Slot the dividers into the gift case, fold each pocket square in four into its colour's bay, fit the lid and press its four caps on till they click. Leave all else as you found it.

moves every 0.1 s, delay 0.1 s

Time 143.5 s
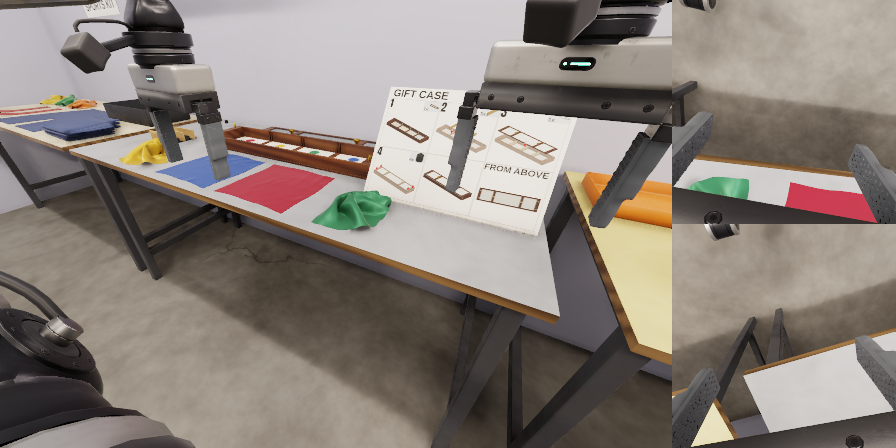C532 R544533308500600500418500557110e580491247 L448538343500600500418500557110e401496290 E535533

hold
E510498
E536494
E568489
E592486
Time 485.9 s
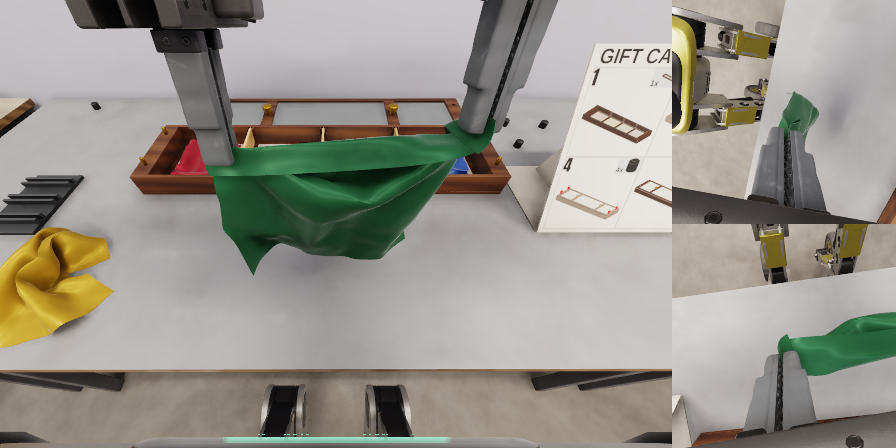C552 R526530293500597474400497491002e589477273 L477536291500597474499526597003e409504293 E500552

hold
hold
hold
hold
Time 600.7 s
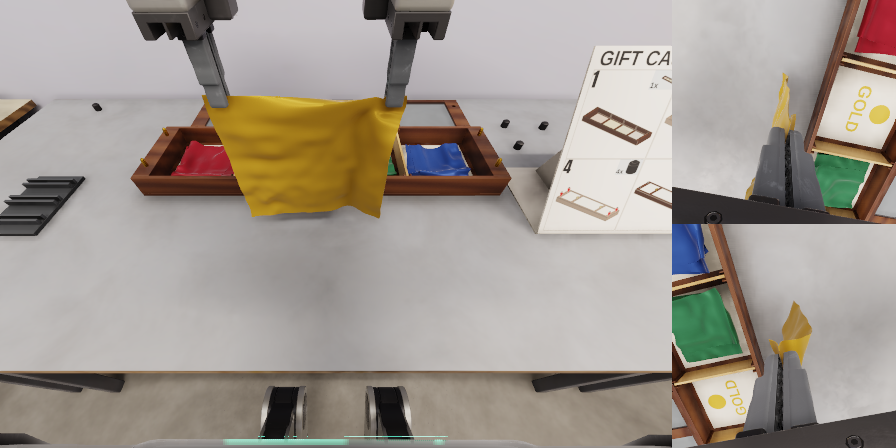C551 R517544330500600500500500400002e580496295 L464544330500600500500500600002e405506291 E500552

hold
hold
hold
R501505503504500500500 L499504502
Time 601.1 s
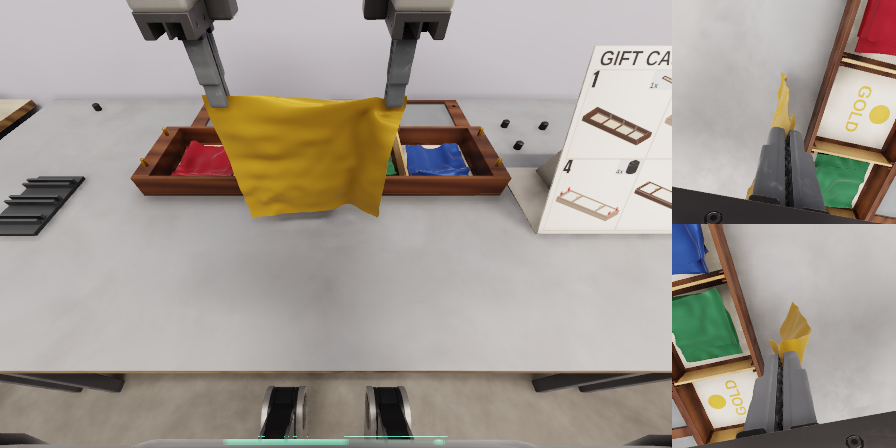C551 R517544330500600500500500400002e580496295 L464544330500600500500500600002e405506291 E500552

R502511506507500500500 L499508504
R502513508508500500500 L499510505
R501512506508500500500 L499510503
R501510497507500500500 L499510495
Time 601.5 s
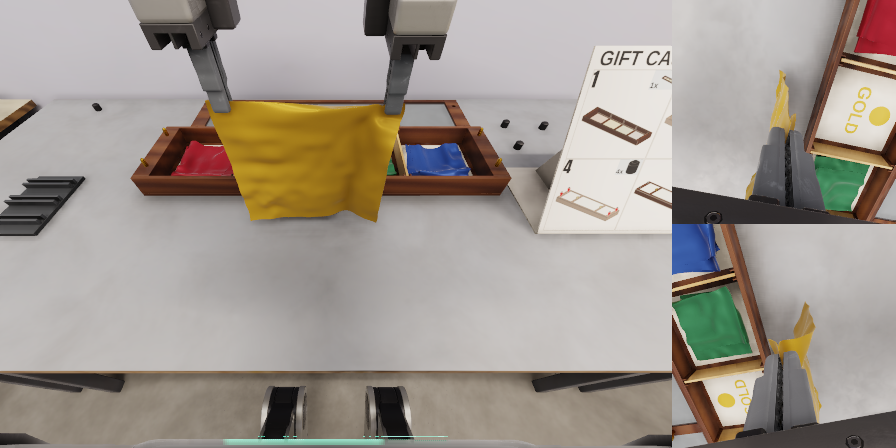C551 R518549333500600510500510400002e582497294 L463547331500600500500500600002e405508292 E500552

R501508487506500500500 L500508487
R501507483506500500500 L500507483
R501508483506500500500e508495493 L500508483e492500494
R500509483505500500500e506494493 L499509482
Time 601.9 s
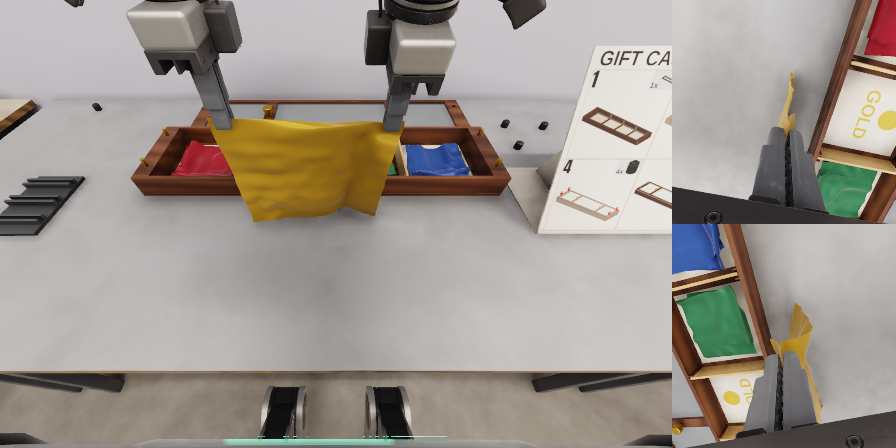C551 R518552328500598520500520402002e587496292 L464551326500600500500500600002e401509290 E500552

R500509481505500500500 L499509481
R500510480 L500511480
R501512480502500499500 L500512480
R501514479502500500500 L499513479
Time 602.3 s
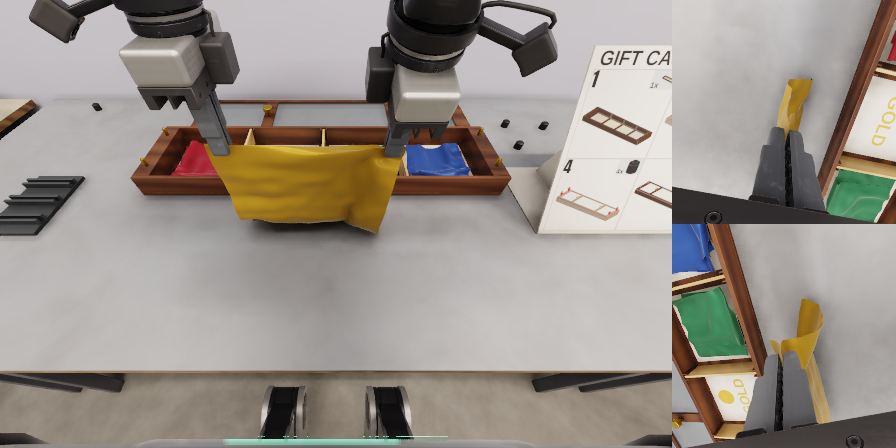C551 R518557319500597526500526403002e588495290 L464556317500600500500500600002e398510287 E500552

R500514478502500500500 L499513478
R500514477502500500500 L500514477
R500514478 L500514478
R500514479501500500500 L500514479
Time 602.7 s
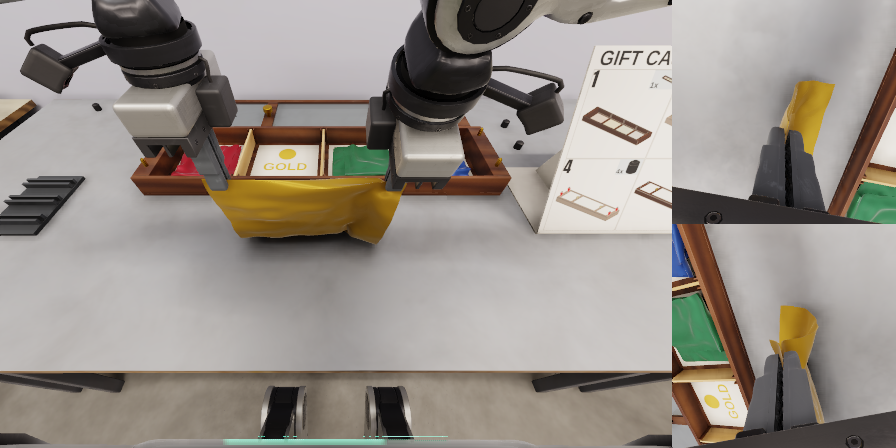C551 R518563309499596529500529404002e589496290 L464562308500600500500500600002e395513285 E500552

R500515479501500499500e494497502 L499515480e495501496
R500516480498500499500 L499516480
R500516482495500500500 L500515481
R501516483494500500500 L500516483
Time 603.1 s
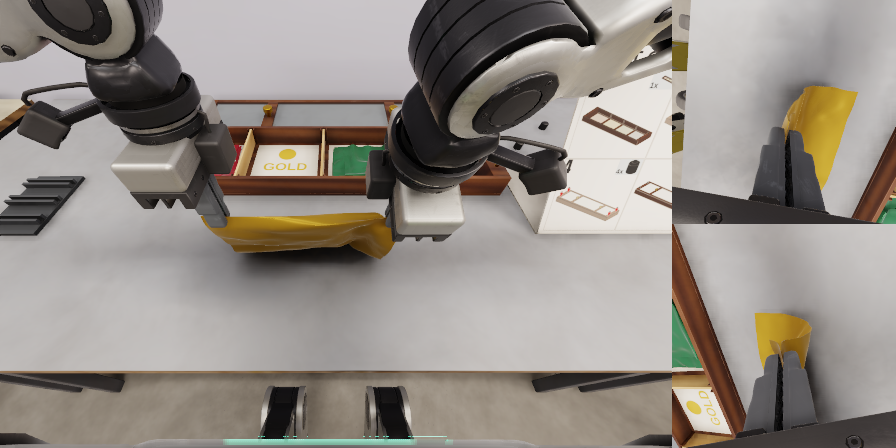C551 R518570301500596528501528404002e587496292 L464569299500600500500500600002e393514284 E500552

R500516483493500500500 L500516484
R500517483493500500500 L500516484
R500517484493500500500 L500517483
R500516484493500500500 L500517484
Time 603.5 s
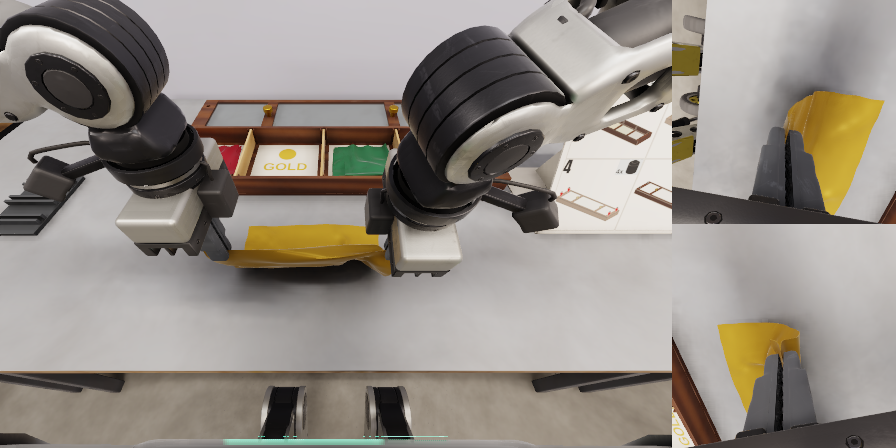C551 R518577293500598518500518402002e586500295 L464576292500600500500500600002e392517284 E500552

R500515485494500500500 L499515485
R500509491496500500500 L500509491
R501503497 L500503497
hold
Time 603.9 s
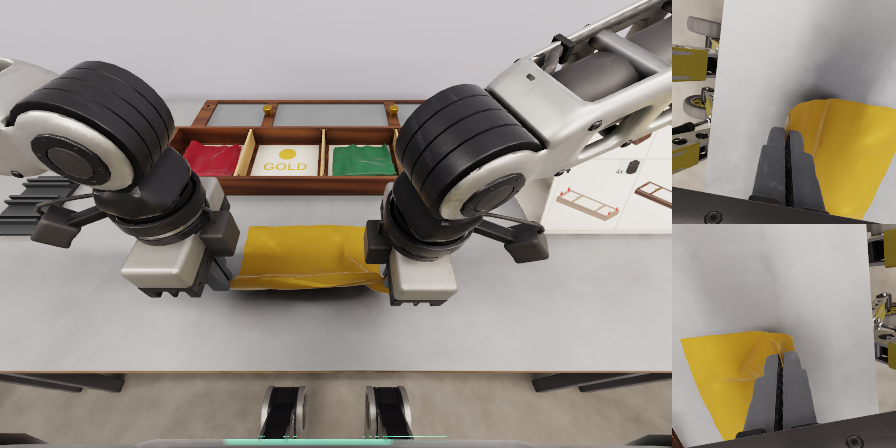C551 R518582288500599511500511401002e585503296 L464581286500600500500500600002e392519284 E500552

hold
R498504506497500499500 L498505507
R496507512494500499500 L497509515
R496508516493500500500e500508503 L496510521
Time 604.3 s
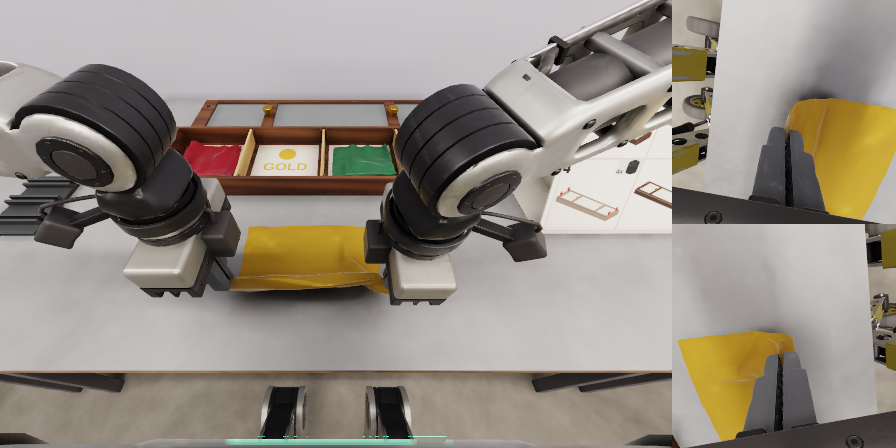C551 R518583290500600508500508400002e585505297 L463582289500600500500500600002e391521284 E500552

R497507519494500500500 L497509524
R498507524496500500500 L498508526
R500509528 L499509529e505502505
R501513529 L500512530e507503507
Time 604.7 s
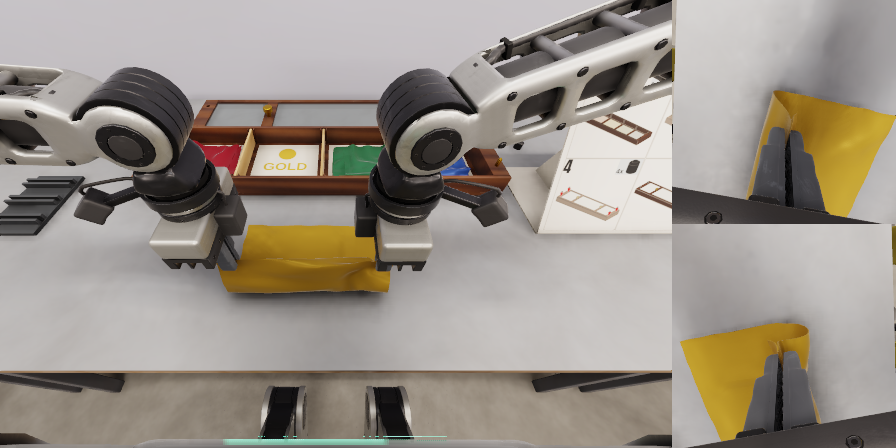C551 R516586299500600500501500400002e585509299 L462586299500600500500500600002e392523285 E500552

R500516528 L500515529e509504508
R500518526 L499518526e507508507
R500519523 L500519523
R500518519 L500519519
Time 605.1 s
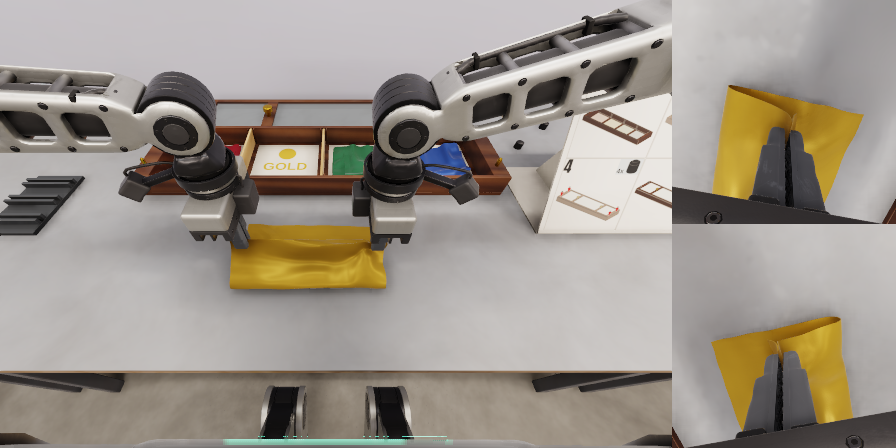C551 R516594311500600500500500400002e583515301 L462594311500600499500501600002e395526289 E500552

R500517516 L500517515
R500513510 L499513509
R500509504 L499509503
R500507499 L500507499
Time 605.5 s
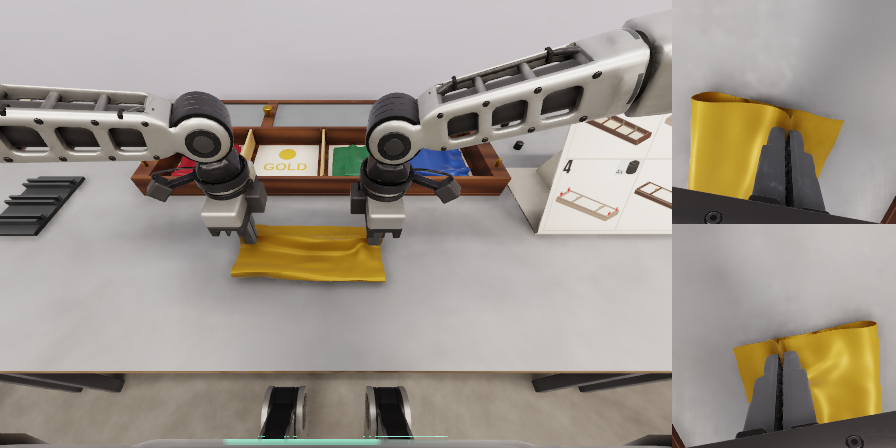C551 R516601317500600500500500400002e581519302 L462600317500600500500500600002e397529290 E500552

R500508495 L500508496
R500507496 L500507497
R501505499500500500507 L500505499500500501510
R501503502 L500502502500500501507
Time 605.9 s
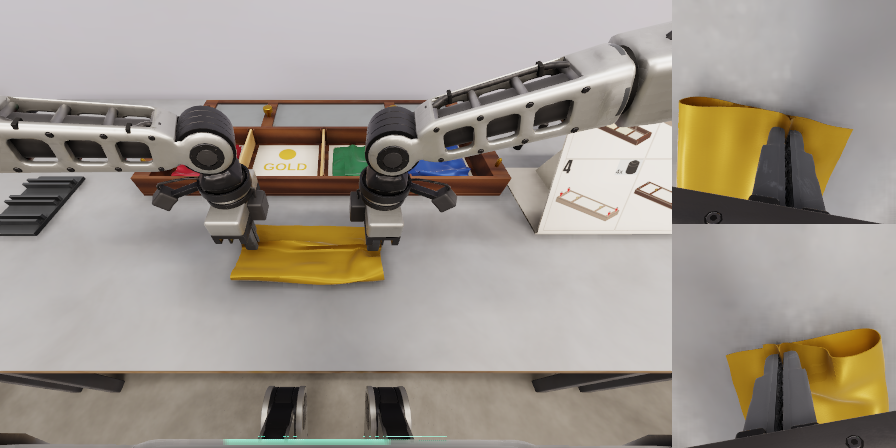C551 R516604316500600500501500400002e581520303 L462603316500600500500500600004e397531290 E500552

R500501504500500500511 L500501504
R500501504 L500501504500500500506
R500501504500500500505 L500500503500500500512
R500501504 L500501503
